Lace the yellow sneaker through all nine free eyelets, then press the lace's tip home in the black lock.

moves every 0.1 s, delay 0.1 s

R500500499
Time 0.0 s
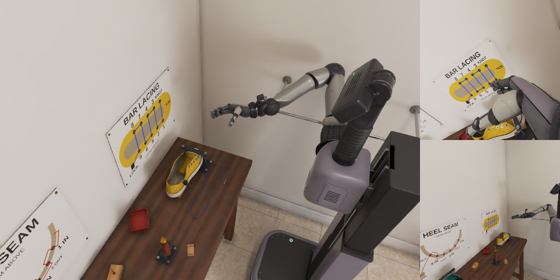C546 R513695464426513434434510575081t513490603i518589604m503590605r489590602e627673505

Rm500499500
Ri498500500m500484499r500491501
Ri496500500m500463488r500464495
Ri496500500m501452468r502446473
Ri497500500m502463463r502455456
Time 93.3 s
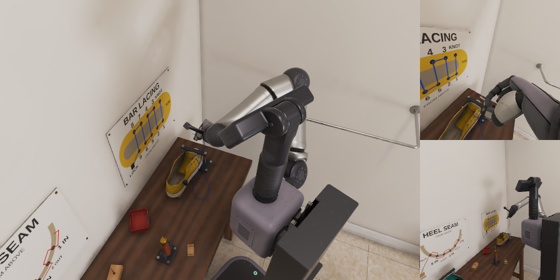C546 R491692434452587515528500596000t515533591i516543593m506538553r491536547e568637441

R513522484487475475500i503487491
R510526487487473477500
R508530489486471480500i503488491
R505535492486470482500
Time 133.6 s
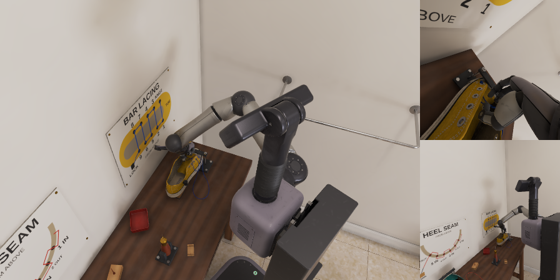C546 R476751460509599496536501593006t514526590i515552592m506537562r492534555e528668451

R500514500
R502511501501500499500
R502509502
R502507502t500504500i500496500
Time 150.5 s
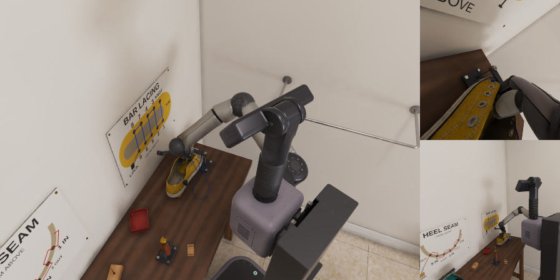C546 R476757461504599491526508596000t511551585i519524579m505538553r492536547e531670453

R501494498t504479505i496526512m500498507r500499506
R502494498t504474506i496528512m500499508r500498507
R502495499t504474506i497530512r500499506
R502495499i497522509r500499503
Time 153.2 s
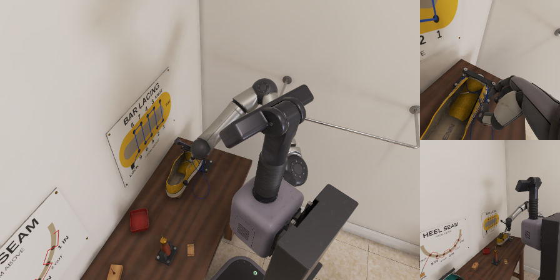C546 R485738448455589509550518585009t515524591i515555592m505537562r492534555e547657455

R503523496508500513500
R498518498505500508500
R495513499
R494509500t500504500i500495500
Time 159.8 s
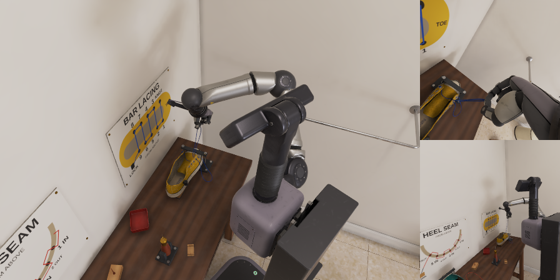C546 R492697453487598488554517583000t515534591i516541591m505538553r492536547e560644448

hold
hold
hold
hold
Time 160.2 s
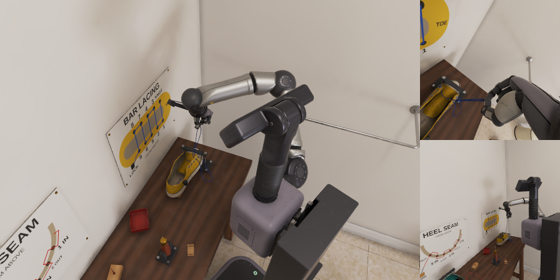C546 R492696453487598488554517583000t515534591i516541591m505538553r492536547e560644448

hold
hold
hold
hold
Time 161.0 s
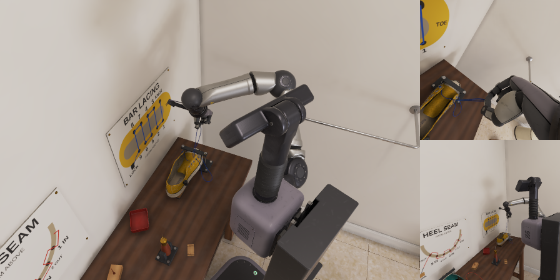C546 R492696453487598488554517583000t515534591i516541591m505538553r492536547e560644448

hold
hold
hold
hold
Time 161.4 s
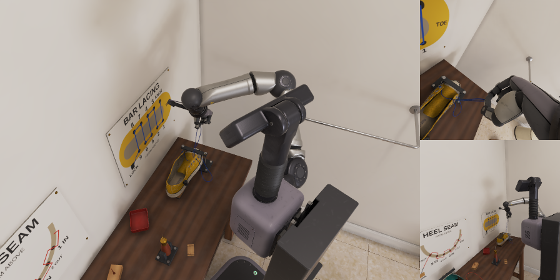C546 R492696453487598488554517583000t515534591i516541591m505538553r492536547e560644448

hold
hold
hold
hold
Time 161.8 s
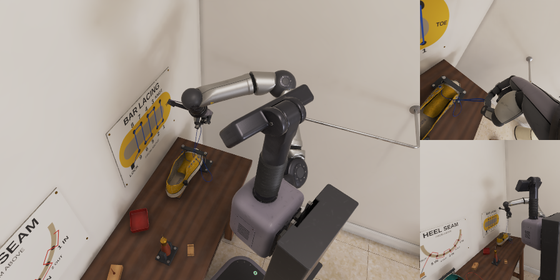C546 R492696453487598488554517583000t515534591i516541591m505538553r492536547e560644448

hold
hold
hold
hold
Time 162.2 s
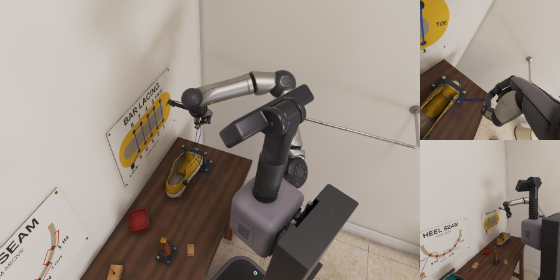C546 R492696453487598488554517583000t515534591i516541591m505538553r492536547e560644448

hold
hold
hold
R499498499
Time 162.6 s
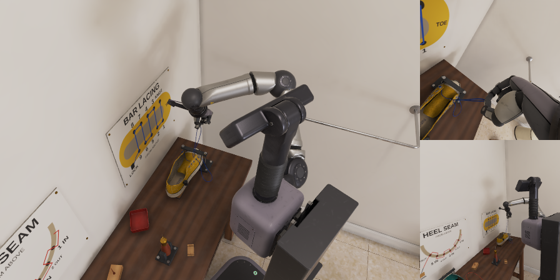C546 R492696453487598488554517583000t515534591i516541591m505538553r492536547e560644448

R498494500
R496489500501500501500
R494484500501500503500
R492481500502500503500
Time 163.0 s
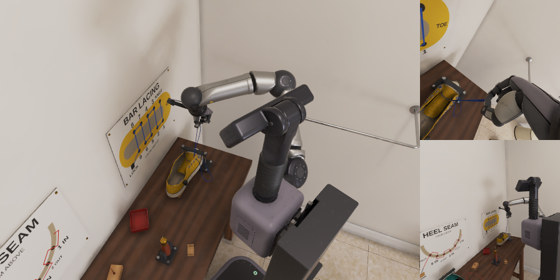C546 R492694453487598489554517583000t515534591i516541591m505538553r492536547e559643447

R491479501502500503500
R491478501503500503500
R491478501503500504500
R492479501502500504500e499490490
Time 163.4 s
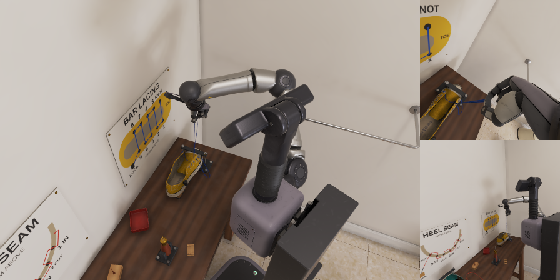C546 R489687454483598491553517583000t515534591i516541591m505538553r492536547e558641445

R493482501502500503500e499490490
R495485500502500502500e499493492
R496491500e499497496
R498495499
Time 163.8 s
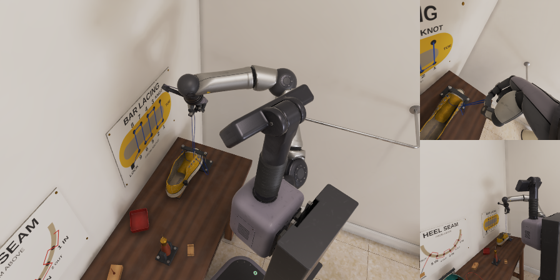C546 R486682455479598493553517583000t515534591i516541591m505538553r492536547e558638442

R499498499
hold
hold
hold
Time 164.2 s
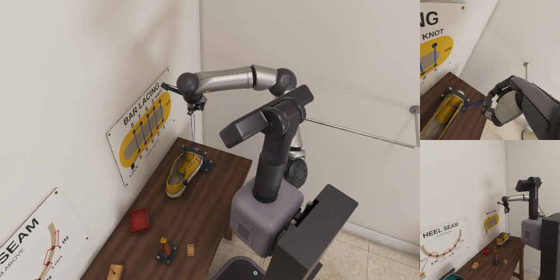C546 R486681455479598494553517583000t515534591i516541591m505538553r492536547e558638442

hold
hold
hold
hold
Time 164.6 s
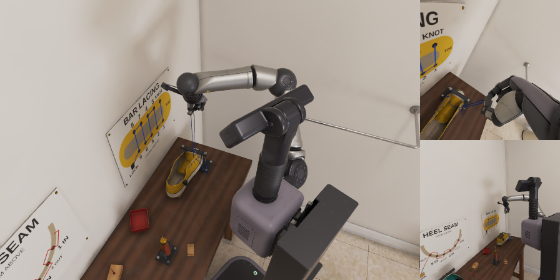C546 R486681455479598494553517583000t515534591i516541591m505538553r492536547e558638442

hold
hold
hold
hold
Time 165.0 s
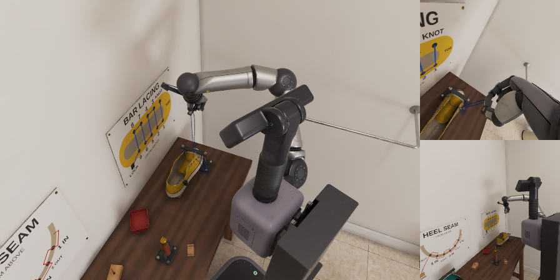C546 R486681455479598494553517583000t515534591i516541591m505538553r492536547e558638442

hold
hold
hold
hold
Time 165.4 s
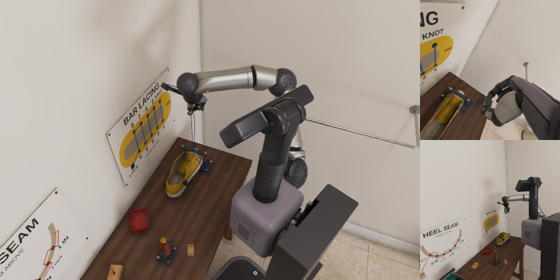C546 R486681455479598494553517583000t515534591i516541591m505538553r492536547e558638442

hold
hold
hold
R502500496499500499500
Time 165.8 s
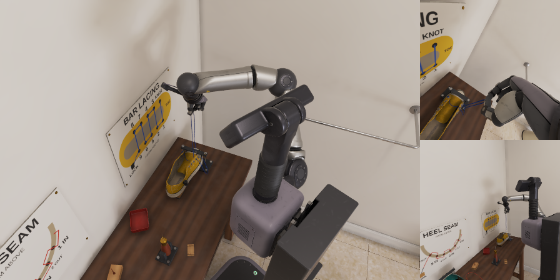C546 R486681455479598494553517583000t515534591i516541591m505538553r492536547e558638442

R505502492498500497500
R511504485496500494500
R515506479495500492500
R518508474494500490500
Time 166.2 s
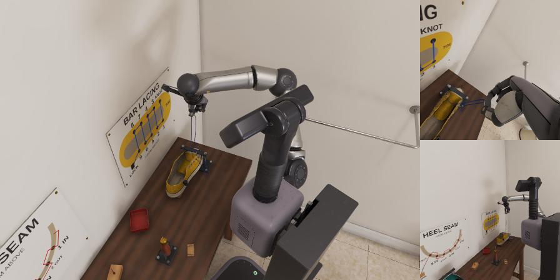C546 R489682452483598490553517583000t515534591i516541591m505538553r492536547e558638442

R519510472494500490500
R519513472494500491500
R519516472494500492500
R517519473495500494500
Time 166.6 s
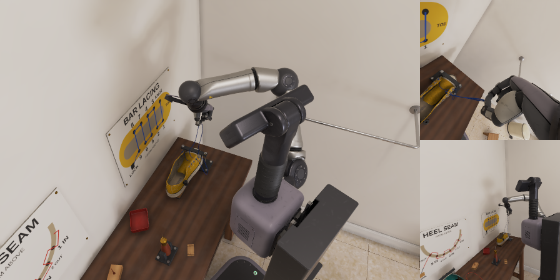C546 R496686442494598484555517582000t515534591i516541591m505538553r492536547e559637442

R516521473496500495500
R515522474497500495500
R515522474497500496500
R514523474498500496500
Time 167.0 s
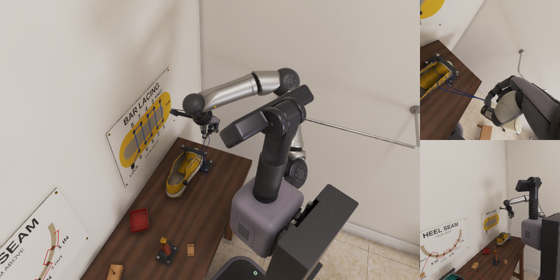C546 R502694433501598479556517581000t515534591i516541591m505538553r492536547e560638442

R514523474498500496500
R514523475497500496500
R513522477497500496500
R509520482
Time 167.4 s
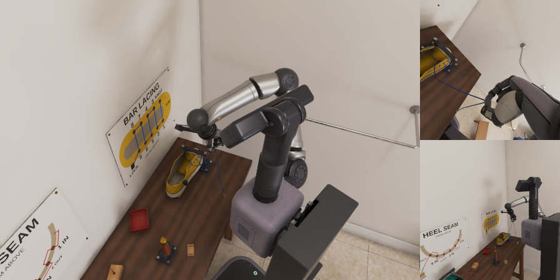C546 R507702424505597476557517580000t515534591i516541591m505538553r492536547e559638442

R505518488499500498500
R502517493499500499500
R500517497
R498517501
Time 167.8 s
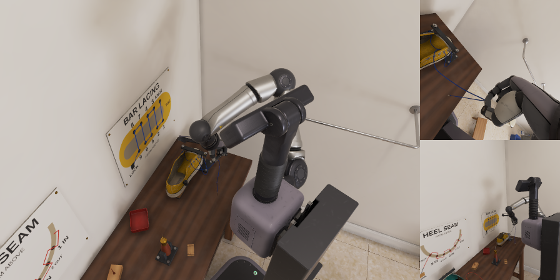C546 R509708420507596475557517580000t515534591i516541591m505538553r492536547e556638442

R497517503
R495517504
R494517505
R493517507
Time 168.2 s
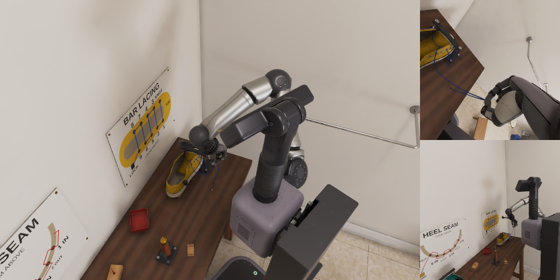C546 R508715421507596474557517580000t515534591i516541591m505538553r492536547e553640443

R491517509
R490517511
R489517511
R490517511
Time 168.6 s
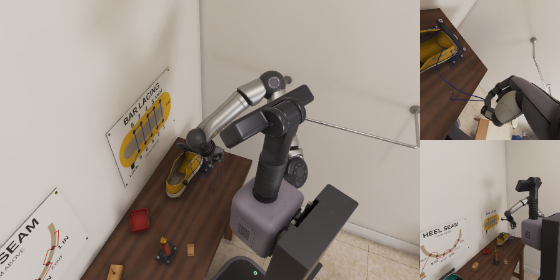C546 R505721425507596474557517580000t515534591i516541591m505538553r492536547e549643445

R490517511
R490517511501500502500
R491518510502500503500
R490521511504500505500
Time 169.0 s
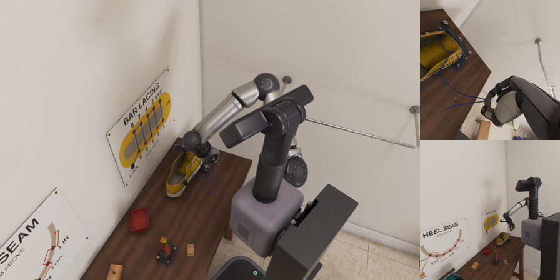C546 R501727429507597475557517580000t515534591i516541591m505538553r492536547e546646447

R490524511505500506500
R490526512506500508500
R491526512506500509500
R491526512506500510500
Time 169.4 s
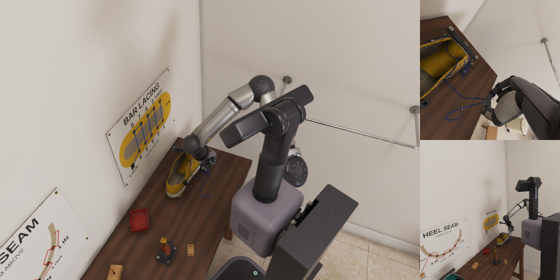C546 R498736434499598480556517581000t515534591i516541591m505538553r492536547e542649448

R491526511506500510500
R491525510506500509500
R493522509505500508500
R494516506504500506500
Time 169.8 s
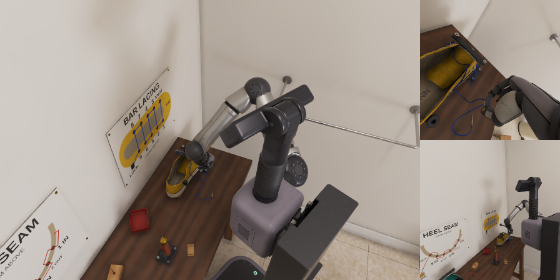C546 R494745438488598487554517582000t515534591i516541591m505538553r492536547e539652449

R496510504503500504500
hold
hold
hold
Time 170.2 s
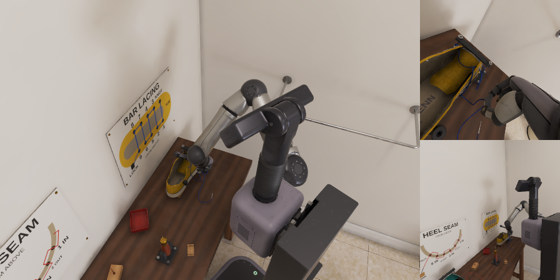C546 R493748440484598490553517583000t515534591i516541591m505538553r492536547e538653449

hold
hold
hold
hold
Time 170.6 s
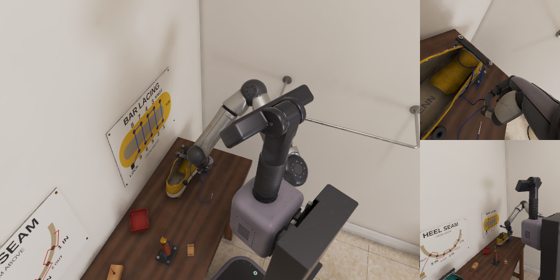C546 R493748440484598490553517583000t515534591i516541591m505538553r492536547e538653449

hold
hold
hold
hold
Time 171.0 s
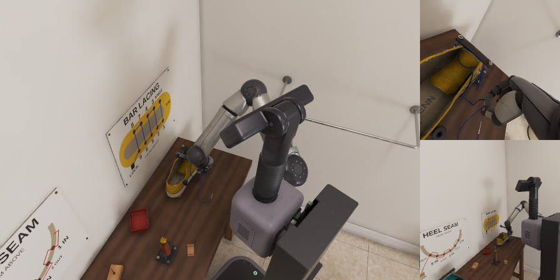C546 R493748440484598490553517583000t515534591i516541591m505538553r492536547e538653449

R500499499
hold
hold
hold
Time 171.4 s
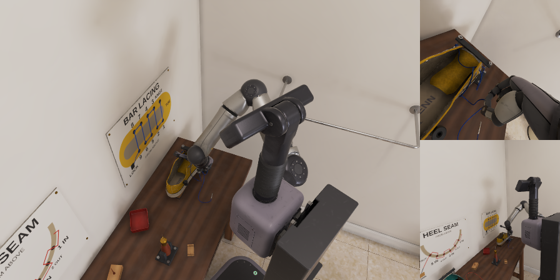C546 R493748440484598490553517583000t515534591i516541591m505538553r492536547e538653449

hold
hold
hold
hold
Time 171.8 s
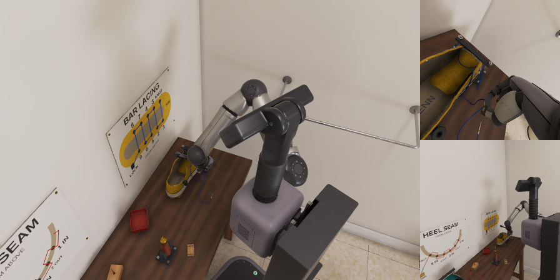C546 R493748440484598490553517583000t515534591i516541591m505538553r492536547e538653449

hold
hold
hold
hold
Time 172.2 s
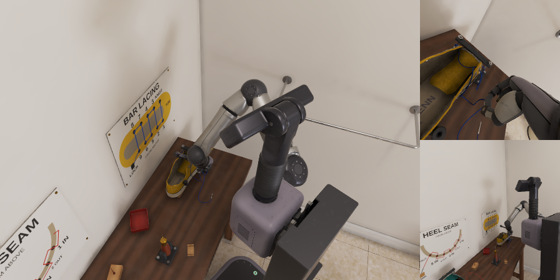C546 R493748440484598490553517583000t515534591i516541591m505538553r492536547e538653449

hold
hold
hold
hold
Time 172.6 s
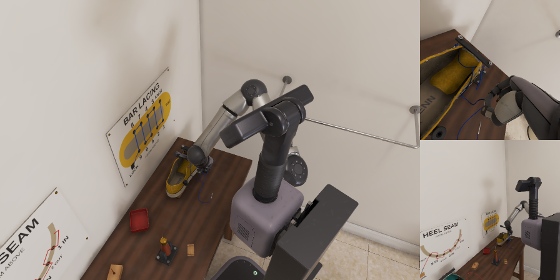C546 R493748440484598490553517583000t515534591i516541591m505538553r492536547e538653449

hold
hold
hold
hold
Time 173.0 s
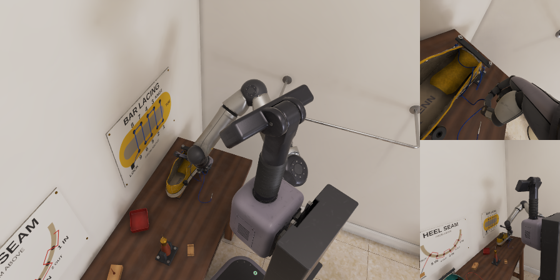C546 R493748440484598490553517583000t515534591i516541591m505538553r492536547e538653449

hold
hold
hold
hold
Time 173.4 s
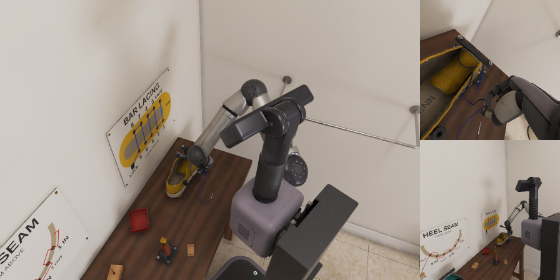C546 R493748440484598490553517583000t515534591i516541591m505538553r492536547e538653449

hold
hold
hold
hold
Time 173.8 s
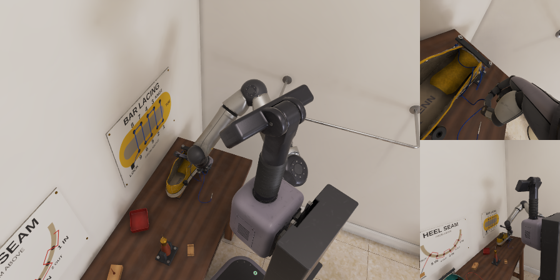C546 R493748440484598490553517583000t515534591i516541591m505538553r492536547e538653449

hold
hold
hold
hold
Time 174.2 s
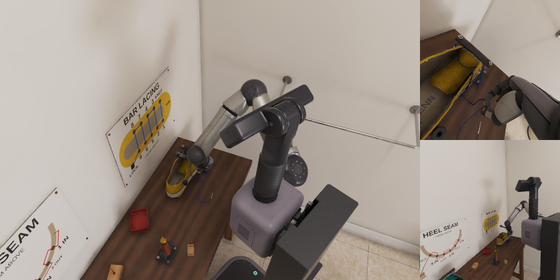C546 R493748440484598490553517583000t515534591i516541591m505538553r492536547e538653449

hold
hold
hold
hold
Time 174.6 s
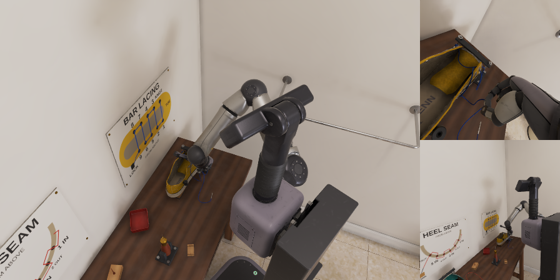C546 R493748440484598490553517583000t515534591i516541591m505538553r492536547e538653449

R501503501501502500500
R503508502502505500500
R504514503504508500500
R505517504505510500500
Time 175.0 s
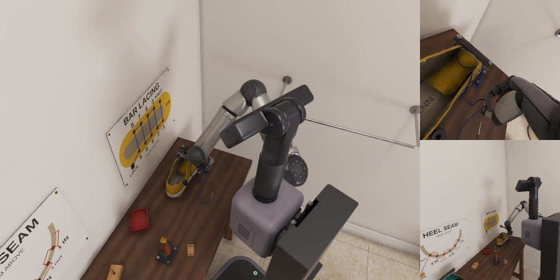C546 R494750440483598492556516581000t515534591i516541591m505538553r492536547e536654449

R506519505505511500500
R506518505505512500500
R505515504504510500500
R503511502503507500500i503487490
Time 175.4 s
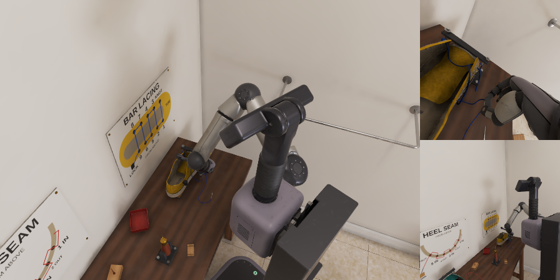C546 R496757443483599500567511574000t515534591i516541591m505538553r492536547e532658449

Rt501508494i501493494m500500502r500499502
Rt500497498i499506498m500499503r500499504
R500500499t500488500i498516500m500499508r500498508
Rt499486501i497517501m500500506
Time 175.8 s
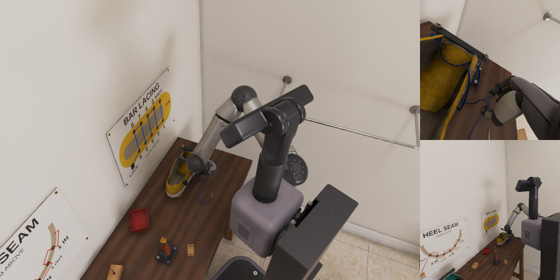C546 R496759443483598503570510571000t514533589i517543590m505537555r492535549e531659449

hold
Rt500495500m500500503r500500502
Rt500499500i500501500
hold
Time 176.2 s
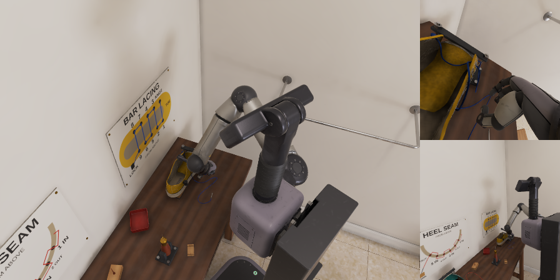C546 R496759443483598503570510571015t514520591i514558592m505537561r492534555e531659449

hold
hold
hold
R500499499500501499500
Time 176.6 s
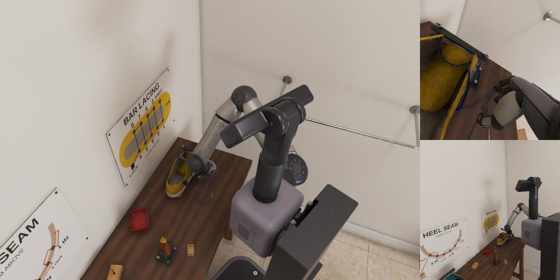C546 R496759443483598503570510571014t514521591i514558591m505537562r492534555e531659449

R501497497500505498500
R503495494500509497500
R504492490499516496500
R506491487498521495500
